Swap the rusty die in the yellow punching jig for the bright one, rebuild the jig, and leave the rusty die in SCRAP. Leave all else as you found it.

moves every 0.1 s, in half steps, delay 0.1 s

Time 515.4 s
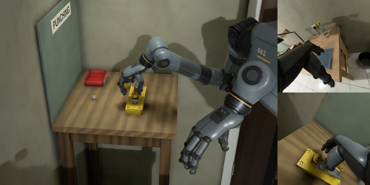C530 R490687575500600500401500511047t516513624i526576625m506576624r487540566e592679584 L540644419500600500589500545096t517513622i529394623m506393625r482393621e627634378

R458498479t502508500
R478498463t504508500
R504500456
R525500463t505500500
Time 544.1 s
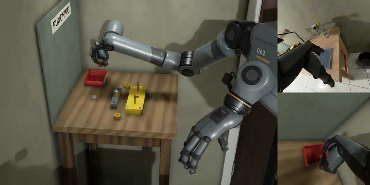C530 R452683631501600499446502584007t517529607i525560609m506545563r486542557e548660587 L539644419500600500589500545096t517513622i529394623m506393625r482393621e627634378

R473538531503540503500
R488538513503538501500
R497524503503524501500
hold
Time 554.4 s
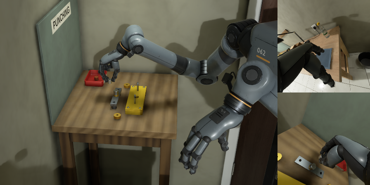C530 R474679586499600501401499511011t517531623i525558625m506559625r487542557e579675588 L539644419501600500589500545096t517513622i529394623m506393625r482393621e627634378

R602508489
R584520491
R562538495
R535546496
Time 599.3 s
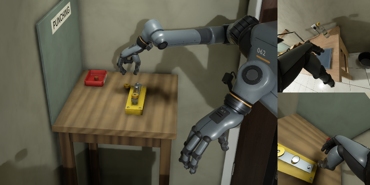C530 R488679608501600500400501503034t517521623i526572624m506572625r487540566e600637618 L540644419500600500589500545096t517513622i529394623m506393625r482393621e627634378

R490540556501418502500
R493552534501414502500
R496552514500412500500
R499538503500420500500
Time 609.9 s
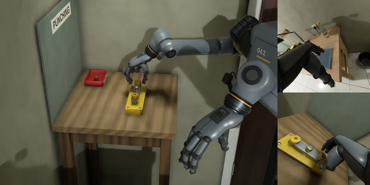C530 R497687598500600500401500510042t516518623i526576625m506576625r487540566e608650611 L540644419500600500589500545096t517513622i529394623m506393625r482393621e627634378

R469500477
R457498488
R454500508t501508500
R462500530t499513500
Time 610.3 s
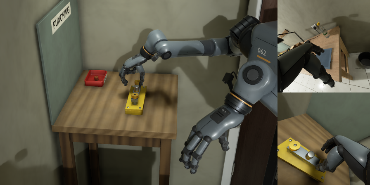C530 R490687595500600500401500510052t520508624i526576625m506576625r487540566e600652612 L540644419500600500589500545096t517513622i529394623m506393625r482393621e627634378

R484502544t495515499
R509502550t492511499
R534504537500500500500t493503499 L502496506
R548502515t496498500
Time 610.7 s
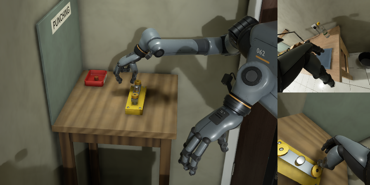C530 R488687602500600500401500511035t517524623i526576625m506576625r487540566e602651612 L539644419501600500589500545096t517513622i529394623m506393625r482393621e627634378

R545500488t499494500
R529498468t501494501 L501502496
R508500463t502495501
R487500464t503497501
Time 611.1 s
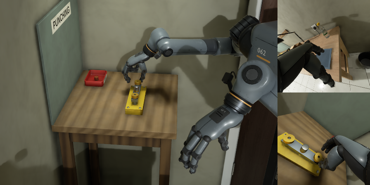C530 R496687599500600500401500511042t514518623i526576625m506576625r487540566e608651611 L540644419500600500589500545096t517513622i529394623m506393625r482393621e626634379

R469500473t503499500 L500500500
R455500488t503503500
R454500508t503507500
R463500528t500511499
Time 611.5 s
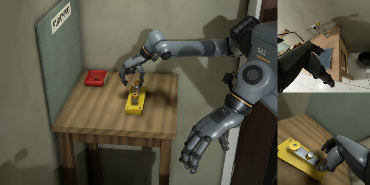C530 R490687595500600499401500511052t520508624i526576625m506576625r487540566e600653611 L540644418500600500589500545096t517513622i529394623m506393625r482393621e627634378

R484502544t496513499 L497500503
R509502550t493510499
R533502539t492503499 L500498506
R547502517t494497500 L501498504
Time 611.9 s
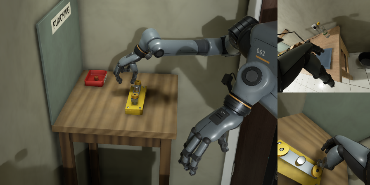C530 R488687602500600500401500511034t519526623i526576625m506576625r487540566e602651612 L539644419501600500589500545096t517513622i529394623m506393625r482393621e627634379

R546502492t496493501
R534502471t499491501 L501500497
R510500462t500493501e506500500 L501500497
R487502462t502496500
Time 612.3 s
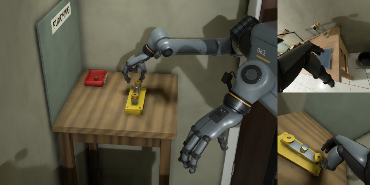C530 R496687600500600500401500511041t513519623i526576625m506576625r487540566e608652611 L539644419500600500589500545096t517513622i529394623m506393625r482393621e626634379

R469502473t502498500 L499500498
R455500488t504502500
R454500508t504507500
R462500530t501512500
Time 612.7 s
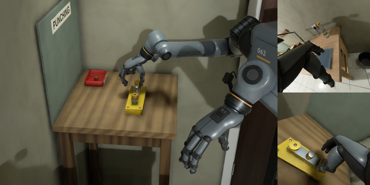C530 R490688595500600500401500511054t518506623i526576625m506576625r487540566e600653611 L540644419500600500589500545096t517513622i529394623m506393625r482393621e627634378

R483502547t497515500
R507502550t494514500
R532502542t492506500 L501498508
R548504521t493499500 L502498506
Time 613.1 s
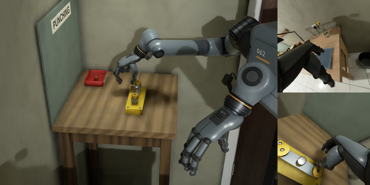C530 R486687600500600500401500511036t522524623i526576625m506576625r487540566e599652612 L539644418501600500589499545096t517513622i529394623m506393625r482393621e627634378

R547502496t494494500
R534500471t497491501
R516500469t499492500 L501500496
R505502483t502494500
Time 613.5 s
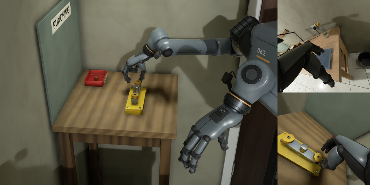C530 R496688601500600500401500511038t513522623i526576625m506576625r487540566e608652611 L539644419500600500589500545096t517513622i529394623m506393625r482393621e626634379

R501502496t503497500 L500500500
R499500498t503500500
hold
R501500502 L500500500
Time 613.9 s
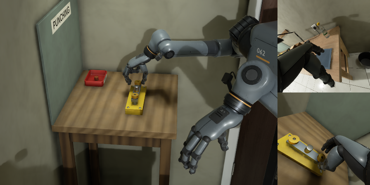C530 R496688598500600500401500511043t516517623i526576625m506576625r487540566e609652610 L539644419501600500589500545096t517513622i529394623m506393625r482393621e627634378

R501500502t501501500
R494500494
R482500479t501501501
R469500477
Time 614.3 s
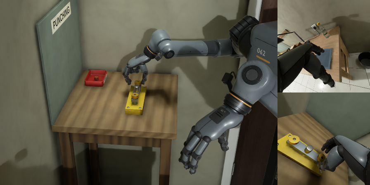C530 R495688597500600500401500511045t516515623i526576625m506576625r487540566e607653610 L540644419500600500589500545096t517513622i529394623m506393625r482393621e626634379

R456498490t502505500e456498507
R457500509
R464500530t499512499
R483502542t495511499
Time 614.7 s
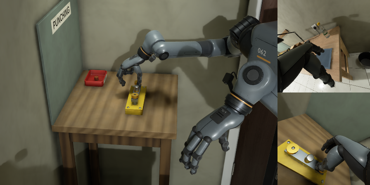C530 R489688595500600500401500511048t522512624i526576625m506576625r487540566e600652611 L540644418500600500589500545096t517513622i529394623m506393625r482393621e627634379

R509502548t492508499
R534502537t493502499 L501498504
R548502515t495497500
R543500491t497495500
